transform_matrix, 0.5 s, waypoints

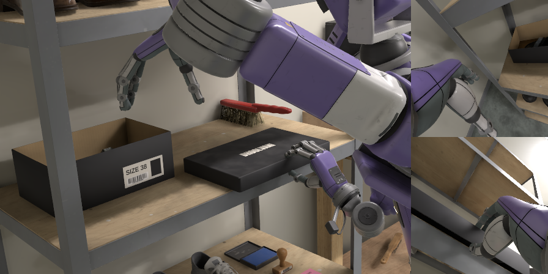R 188 -415 19, 70 -71 -10, 7 -7 100, 30, tips 15 24 124, 21 69 125, 4 70 125, -13 70 121. L 420 -25 292, 0 0 -100, -100 0 0, 96, tips 15 12 123, 21 -106 124, 4 -106 125, -13 -107 122. Camera 266 934 537, 9 -95 -31, -100 -7 -7
right matrix: 0.711 0.069 0.700 0.188 0.703 -0.069 -0.708 -0.415 -0.001 0.995 -0.098 0.019; gripper: 0.030; thumb: 0.015 0.024 0.124; index: 0.021 0.069 0.125; middle: 0.004 0.070 0.125; ring: -0.013 0.070 0.121
left matrix: 0.002 -1.000 0.000 0.420 -1.000 -0.002 -0.001 -0.025 0.001 0.000 -1.000 0.292; gripper: 0.096; thumb: 0.015 0.012 0.123; index: 0.021 -0.106 0.124; middle: 0.004 -0.106 0.125; ring: -0.013 -0.107 0.122

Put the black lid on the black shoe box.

right matrix: 0.715 0.006 0.699 0.201 0.699 -0.014 -0.715 -0.430 0.006 1.000 -0.014 0.092; gripper: 0.015; thumb: 0.017 0.047 0.117; index: 0.021 0.054 0.121; middle: 0.004 0.063 0.123; ring: -0.012 0.065 0.120
